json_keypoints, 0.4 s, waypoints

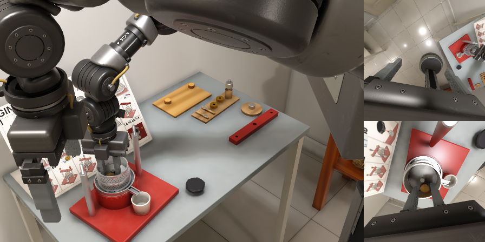R 593 -124 133, 0 0 -100, -99 12 0, 30. L 547 284 518, 0 0 -100, 0 -100 0, 110. Base. Camera 375 672 909, 2 -79 -61, -100 -1 -2
{"right": {"points": [593.5, -124.6, 252.8, 618.1, -127.3, 132.8, 568.8, -121.5, 132.8]}, "left": {"points": [547.3, 283.9, 637.6, 547.2, 218.8, 517.6, 547.1, 348.8, 517.6]}, "base": [0.0, 0.0, 0.000]}

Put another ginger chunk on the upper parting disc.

{"right": {"points": [603.8, -159.4, 326.2, 631.2, -163.9, 206.1, 575.3, -154.9, 206.3]}, "left": {"points": [546.8, 283.6, 637.8, 546.8, 218.6, 517.8, 546.8, 348.6, 517.8]}}
